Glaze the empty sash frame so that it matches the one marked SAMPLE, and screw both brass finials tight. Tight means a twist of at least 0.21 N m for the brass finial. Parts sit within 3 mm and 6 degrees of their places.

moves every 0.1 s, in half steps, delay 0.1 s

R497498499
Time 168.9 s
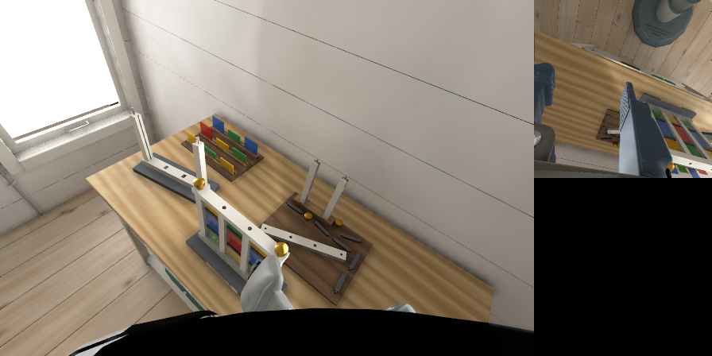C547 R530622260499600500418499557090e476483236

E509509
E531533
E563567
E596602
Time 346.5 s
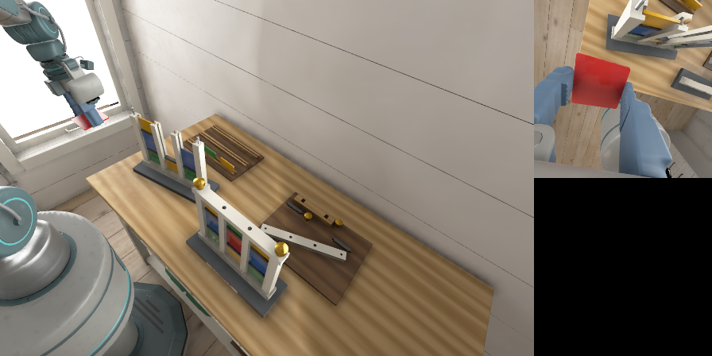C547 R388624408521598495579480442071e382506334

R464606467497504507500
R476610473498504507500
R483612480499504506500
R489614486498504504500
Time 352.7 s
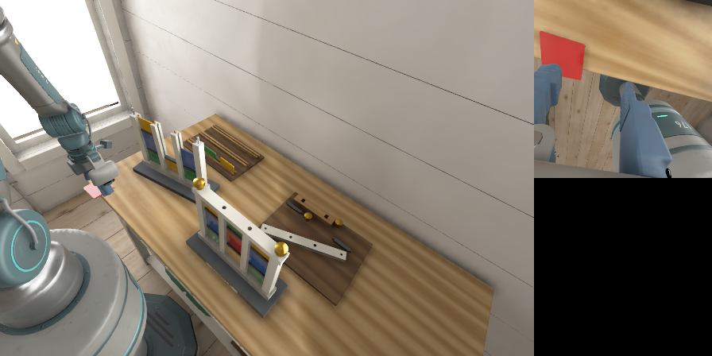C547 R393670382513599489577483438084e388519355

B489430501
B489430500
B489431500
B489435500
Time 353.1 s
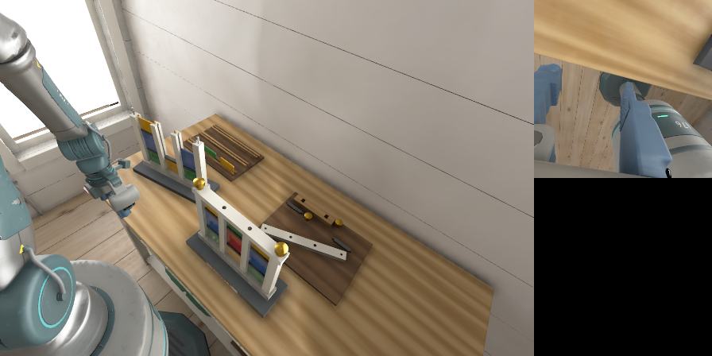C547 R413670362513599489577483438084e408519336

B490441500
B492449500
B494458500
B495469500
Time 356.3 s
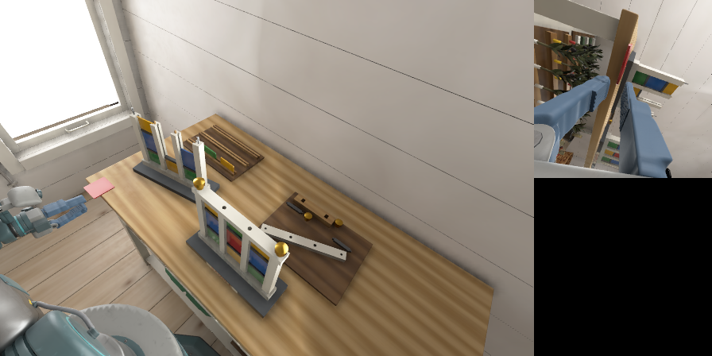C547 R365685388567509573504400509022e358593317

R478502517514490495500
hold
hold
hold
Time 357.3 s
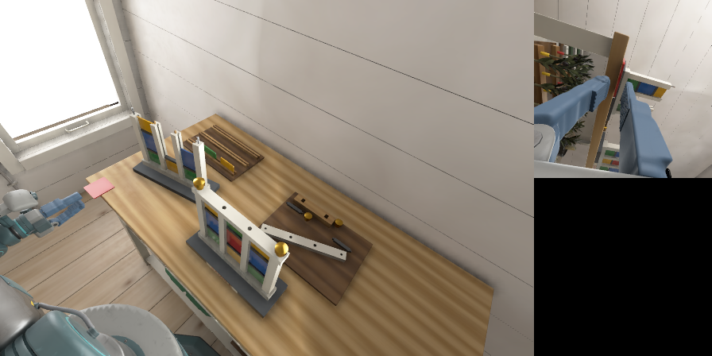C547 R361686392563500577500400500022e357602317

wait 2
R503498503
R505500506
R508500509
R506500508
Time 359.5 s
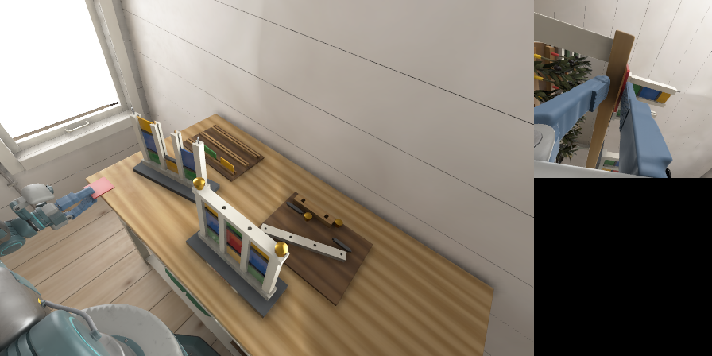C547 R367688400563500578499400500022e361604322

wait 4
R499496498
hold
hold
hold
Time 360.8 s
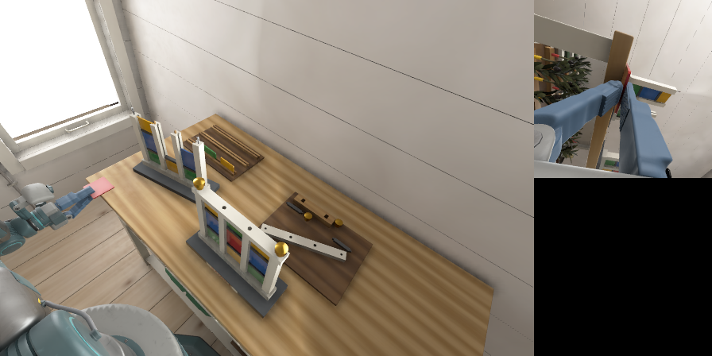C547 R366688400563500578500400500003e361603322

hold
hold
hold
R500488497
R500476497
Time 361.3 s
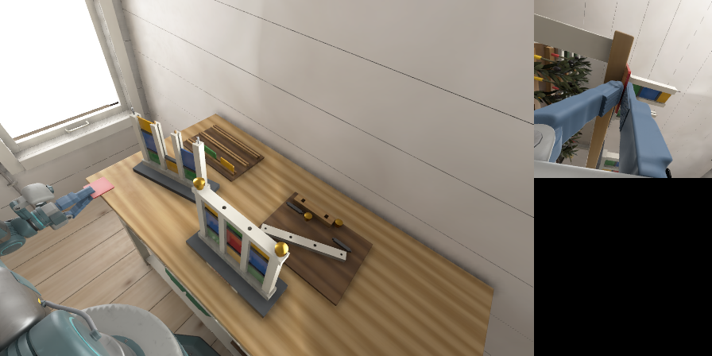C547 R367688400563500578500400500003e361604322

R500470497
R504472499500502503500
R514470502502510509500
R528462506505520519500
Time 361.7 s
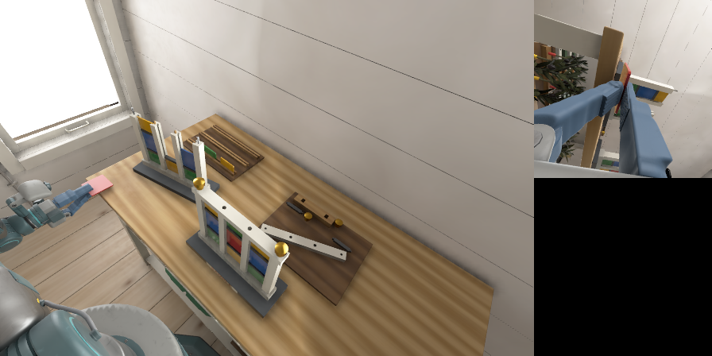C547 R367683400563500578501400500003e361599322

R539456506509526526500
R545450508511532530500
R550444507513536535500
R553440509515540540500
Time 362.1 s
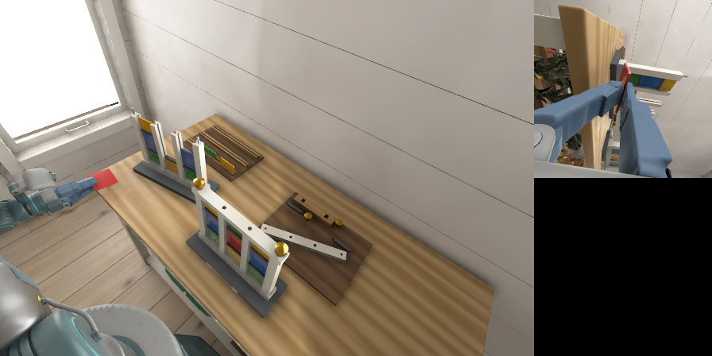C547 R373676401574508567516402493003e365590325

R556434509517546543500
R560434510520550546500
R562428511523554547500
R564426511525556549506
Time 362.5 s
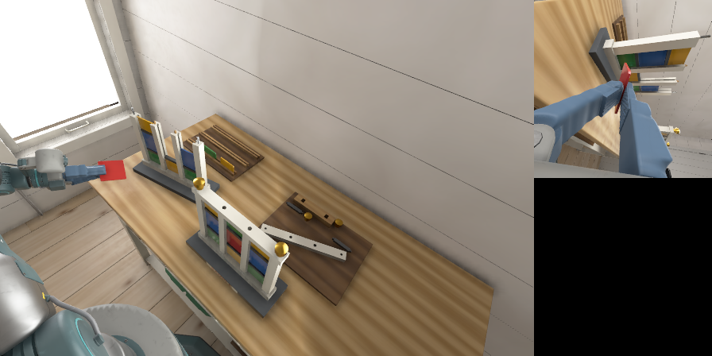C547 R385663404586526543540412473000e373576330

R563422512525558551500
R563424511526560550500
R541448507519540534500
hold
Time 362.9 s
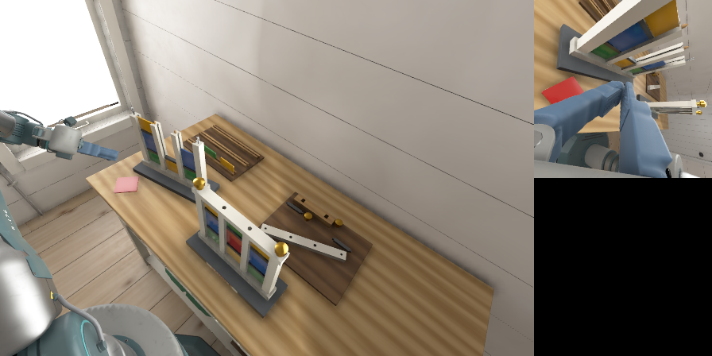C547 R397649407585551515549436440002e388560334

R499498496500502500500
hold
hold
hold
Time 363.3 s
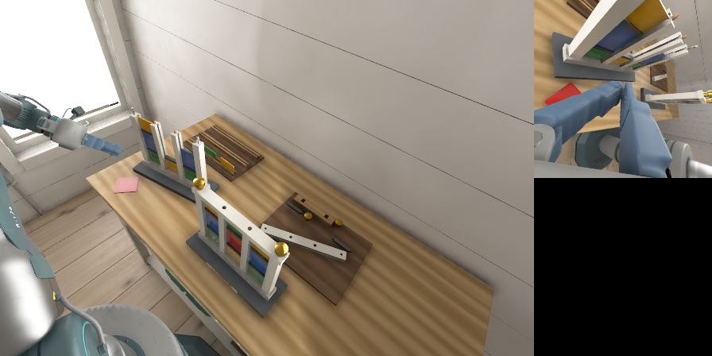C547 R399647407582556511548441435002e391557334

hold
R497518493500508517540
R495542487500516537540
R493562484500526555540
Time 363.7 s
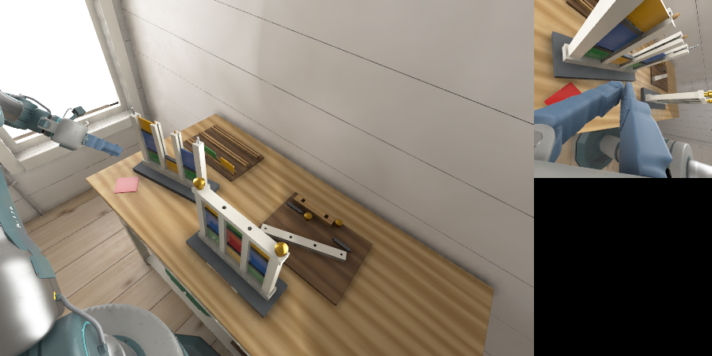C547 R399648407581558509549443434002e392557335

R488572479501534564540
R485580479502542567540
R484582479504550568536
R482580481504554564500
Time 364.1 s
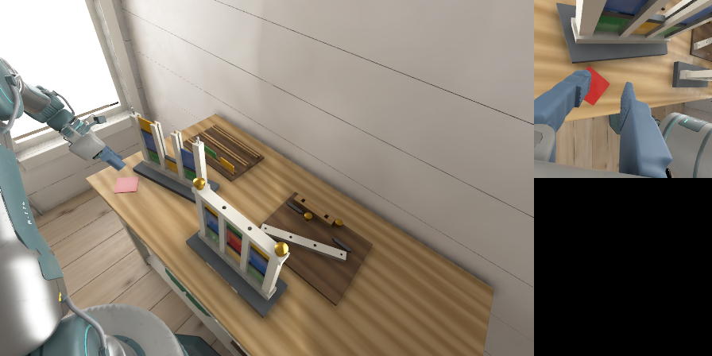C547 R397662403552585495552464422059e401553337

R486572482505554555500
R487562486505550544500
R490548487505542535500
R494526492504526520500
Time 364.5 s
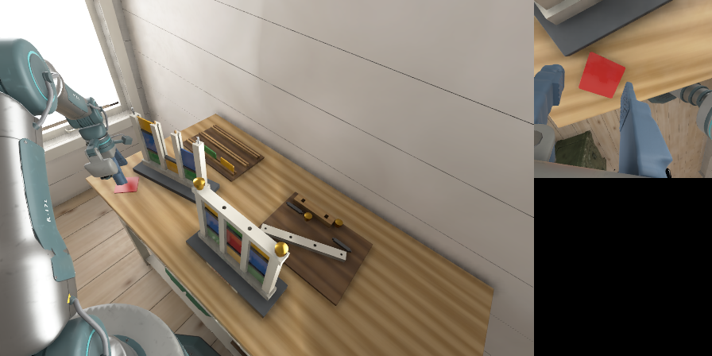C547 R394678400513598487529483406081e411552341

R499508496
hold
hold
R501500496
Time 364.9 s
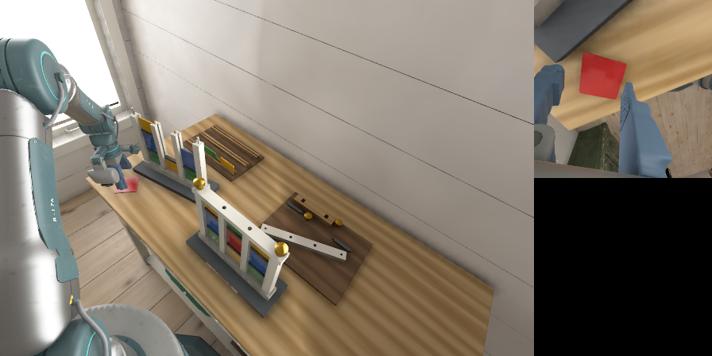C547 R393682400503599487519487403081e414551342

R501504496
R499508496
R498510498
R500510498
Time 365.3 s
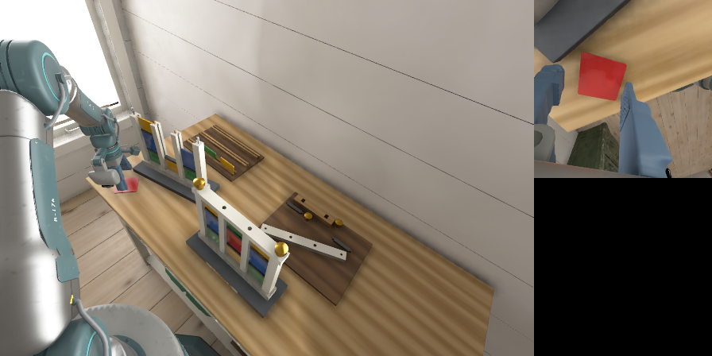C547 R393683399503599487519487403081e414552342

R500510498
R501510496
R501508496500502502500
R500506498
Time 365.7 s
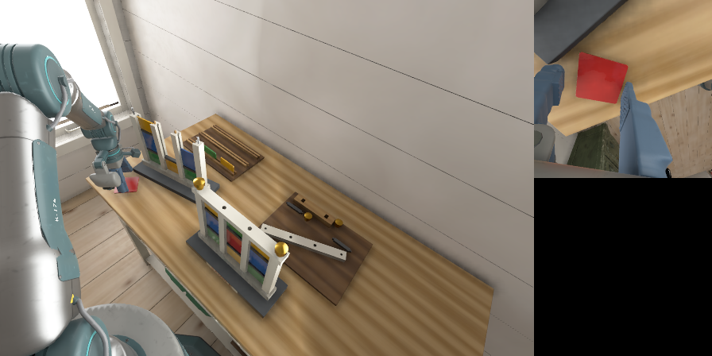C547 R393686399503599487519487403081e413554343

R500506498
R500504498
R500496498
R500496498
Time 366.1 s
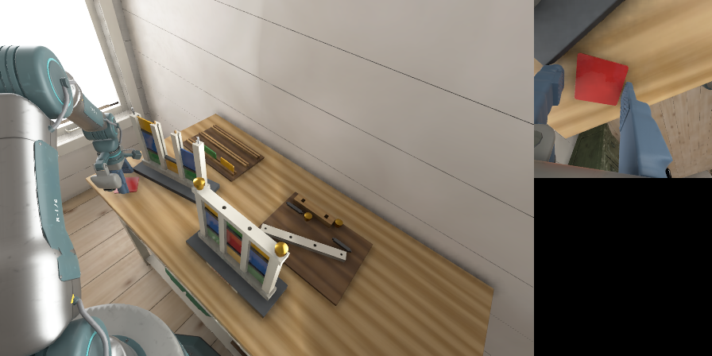C547 R393687399502599488519487403081e413555344

hold
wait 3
R500496498500500500496
R496496497
R493496497
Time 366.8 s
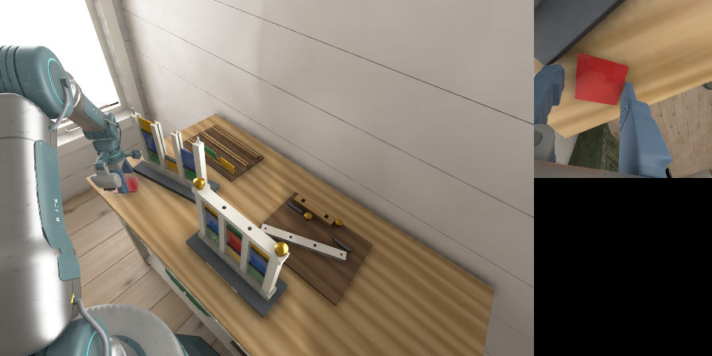C547 R393687399502599487519487403081e413555344

R491498494500500498500
R491498494
hold
R498496498
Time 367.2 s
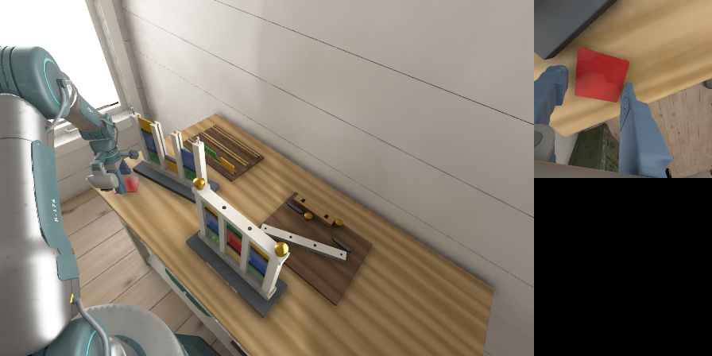C547 R391687399503599487519487403077e412555344

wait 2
R500498498
R500500498
R500502498
R500502498
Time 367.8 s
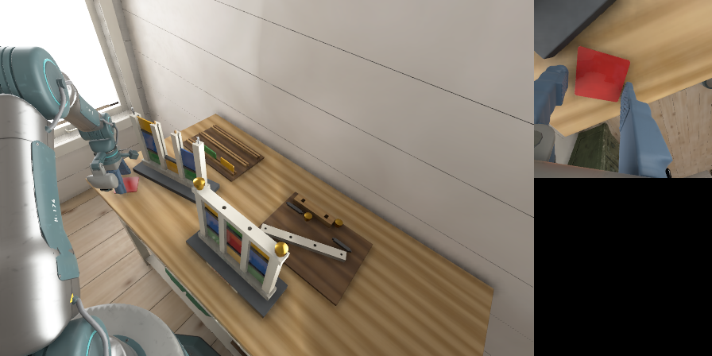C547 R391687399503599487519487403077e412555344

R500502498
R500502498
hold
R500500498
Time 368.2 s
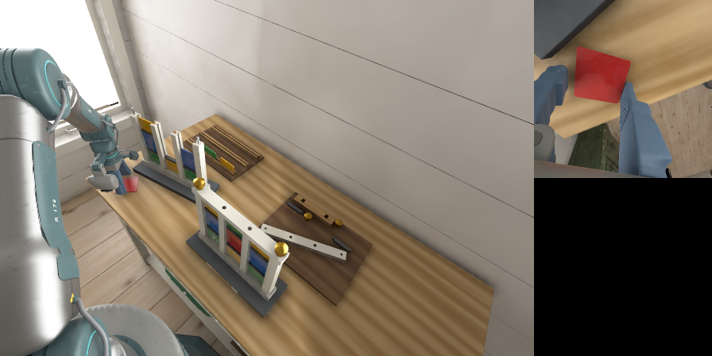C547 R391688399503599487519487403077e412556344

hold
R500500498
R500500498
hold
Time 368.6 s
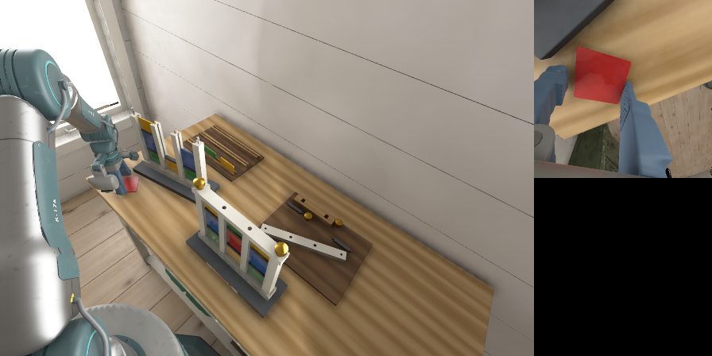C547 R391689399503599487519487403077e412556344

R500500498
hold
R501500496
hold
R500502498
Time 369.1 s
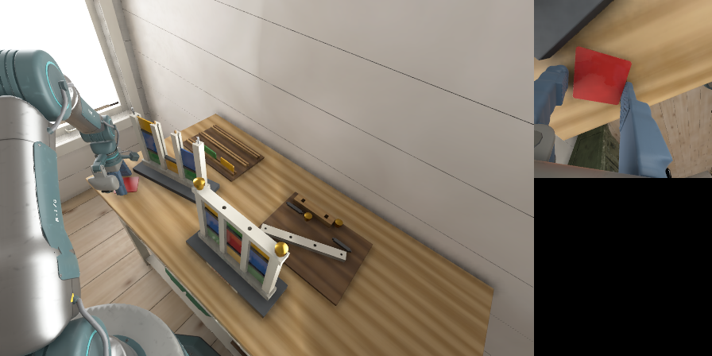C547 R391689399503599487519487403077e412556344

R500498498
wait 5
R500498498500500500490
hold
hold
hold
hold
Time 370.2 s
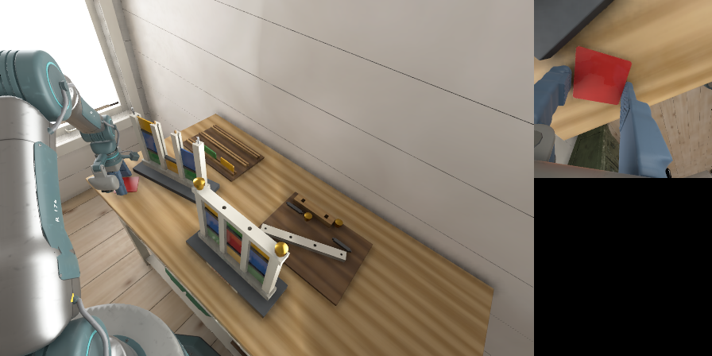C547 R391689399503599488519487403070e412556344

hold
hold
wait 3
R502502492500500500500
R503500493502500500500
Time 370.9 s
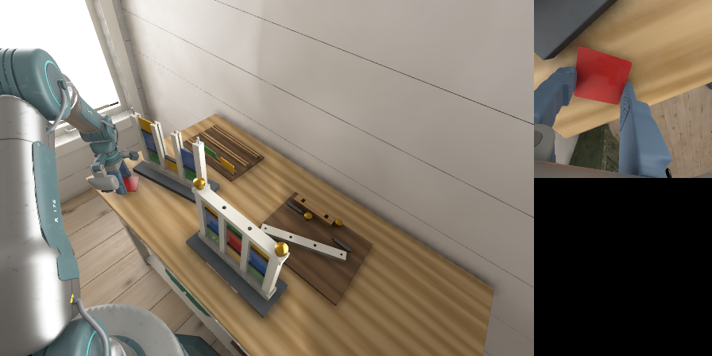C547 R391689400503599489519488402068e412556344

R503500493504500501500
R503498494504500501500
R501498494
R501500496
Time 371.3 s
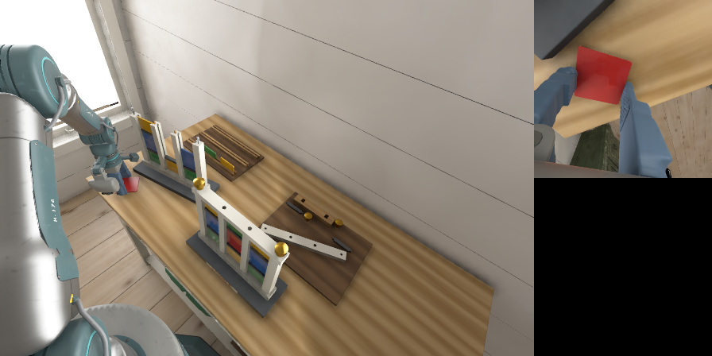C547 R391689399502600492519492402067e412554343

hold
hold
hold
hold
R500498498500500500500
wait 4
R500498498500500500494
hold
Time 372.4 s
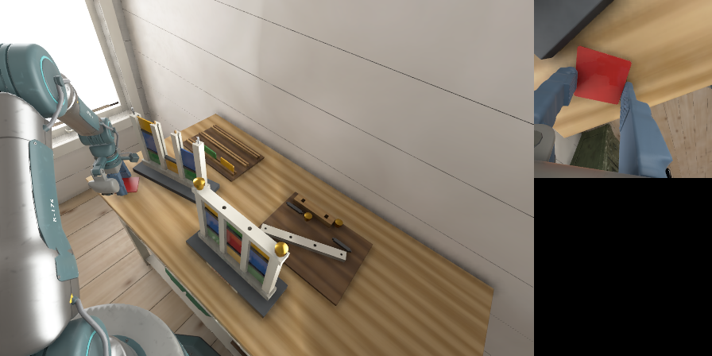C547 R391689399502600493519492402067e412554343

hold
hold
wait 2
R501494496
R501490496498500500518
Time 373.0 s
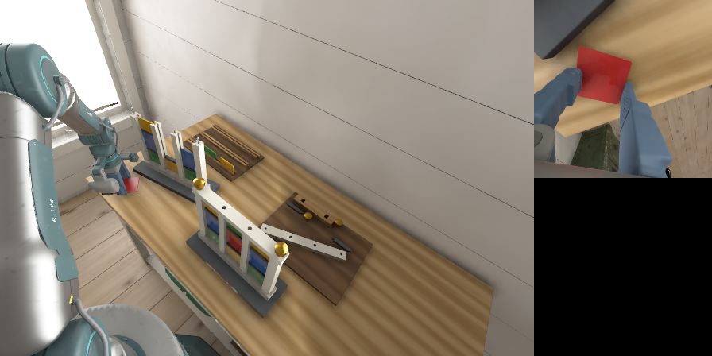C547 R391689399502600493519493402061e412553343

R501488496
hold
hold
hold
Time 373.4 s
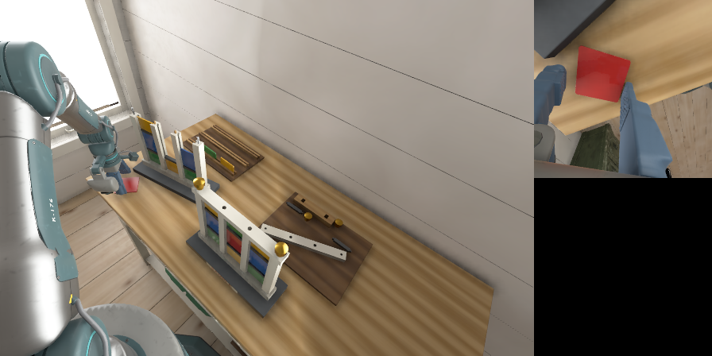C547 R391688399502600492519492402079e412553342

R500496498496500499500
R503496496493500497500
R503498496491500496500
R501500494491500496500
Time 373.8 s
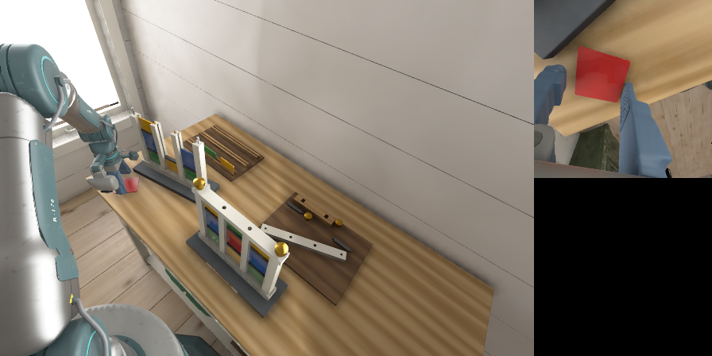C547 R392688398503599489519488402079e412554343

R501500496
R501502496496500499500
R500502498
hold
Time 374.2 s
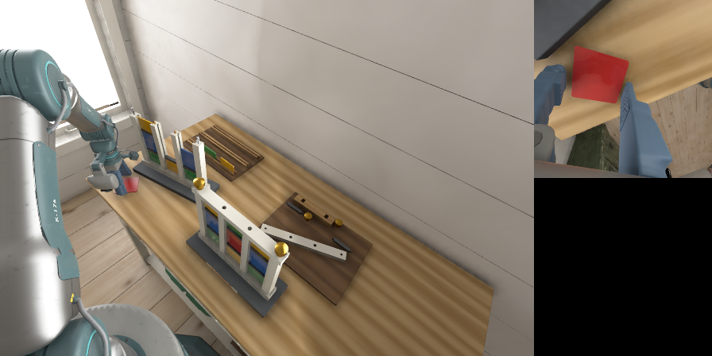C547 R392688398504599485518484403079e412556344

R500500498
R500500498
hold
R500500498
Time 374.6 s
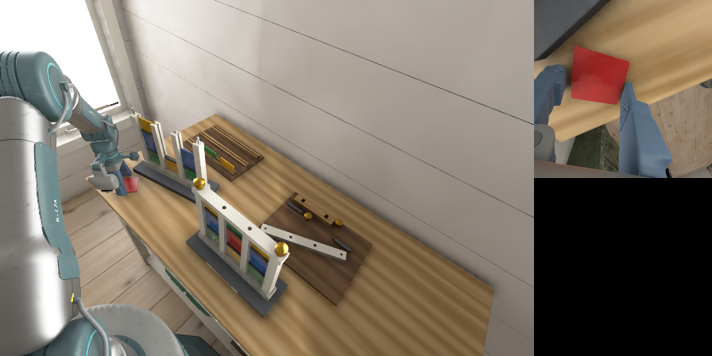C547 R392689398504599485518484403079e412557345

hold
hold
R500500498
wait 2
R500500498500500500488
hold
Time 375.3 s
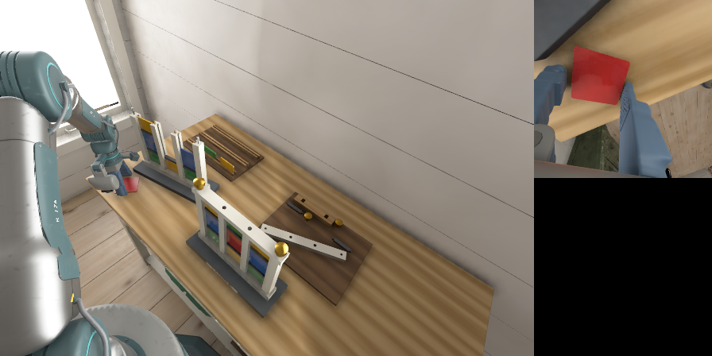C547 R392689398504599485518485403079e412557345

hold
hold
hold
R501504492496500497497
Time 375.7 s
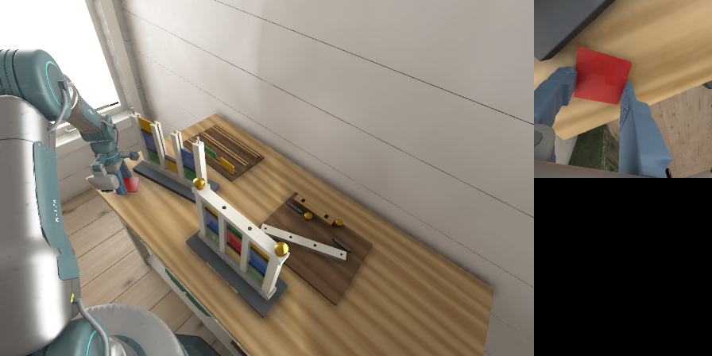C547 R391689399503599487518487403068e412556344

hold
R501506492494500499500
hold
hold
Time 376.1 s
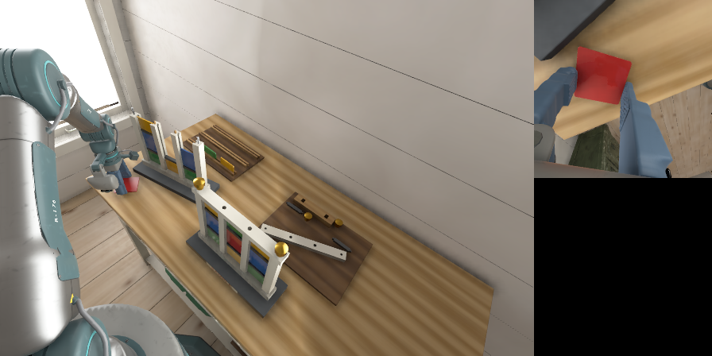C547 R391688399503599487518487403067e412556344

R501500494494500499496
R501494496494500499511
R501496496
hold
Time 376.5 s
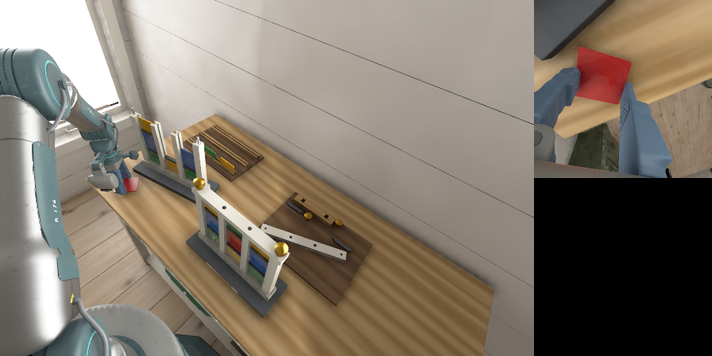C547 R391688399504599486518486403064e412556344

hold
hold
hold
hold
R501498496502500500500
